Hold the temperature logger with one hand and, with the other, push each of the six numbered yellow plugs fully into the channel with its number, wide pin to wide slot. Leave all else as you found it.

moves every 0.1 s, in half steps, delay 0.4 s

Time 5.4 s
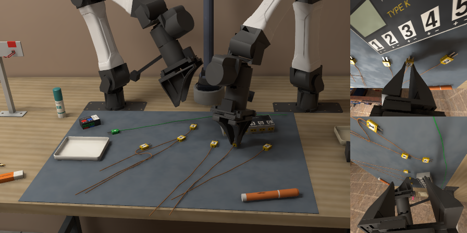C528 R497624503542584466523527594075 L531644482481593469585500448015

R548512503512484482500 L566504515500454498500
R573522502517476473500 L561508513500458498500
R591530501521470465500 L552512514500462498500
R595532502521470463500 L538524515500474498500
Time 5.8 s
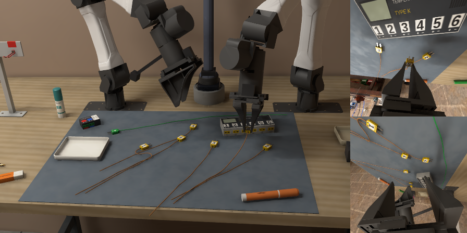C528 R498624503544584468522525594075 L541638483490592462598502479015

R588532507521472465500 L523534517498486498500
R574534508517476473500 L512536514
R560540507514480480500 L506528509
R540538504508488489500 L501514504
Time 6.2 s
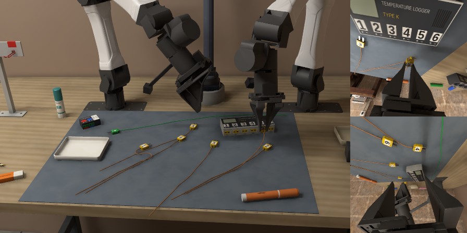C528 R514629503565575488508509599075 L549640485499592462600502502015

R524532501
R512522502
hold
hold
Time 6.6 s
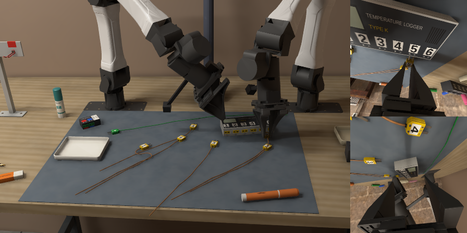C528 R527635505576565504496500600075 L551646488500592462600501504015

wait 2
R513520508
R524528511502500500500
R522538510
R515540505
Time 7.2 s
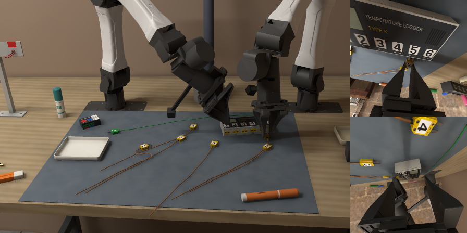C528 R528636504577564503495500600075 L551646488500592462600501504015

R506538503
R499530504
hold
R500516502501502504500
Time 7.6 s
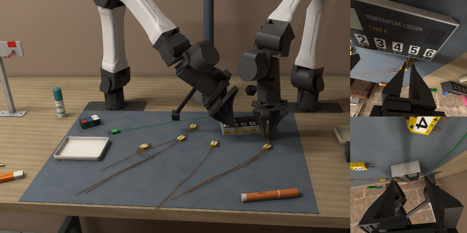C528 R532641505577564504495500600075 L551646488500592462600501504015

R500514502
hold
hold
R498506500500498500500
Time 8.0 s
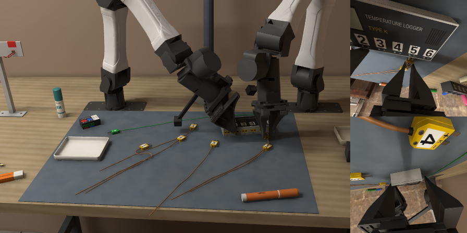C528 R532644505577564504495500600075 L551646488500592462600501504015

R496504499500496500500
R496502501500494500500
R494502501500494500500
R494500499
hold
